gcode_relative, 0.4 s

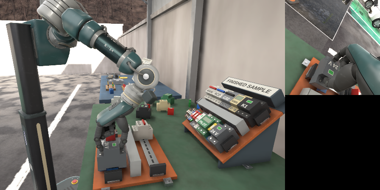R -72 -665 114, 0 2 -100, -83 56 1, 24, tips 16 21 124, 16 75 126, 6 45 62, -10 42 56, -22 42 51. Base. Camera -340 -1033 390, 71 66 -27, 68 -73 0

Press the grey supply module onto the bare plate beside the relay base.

G91 G1 X0.9 Y0.9 Z-7.5 A0.0 B0.0 C0.0 S9.6
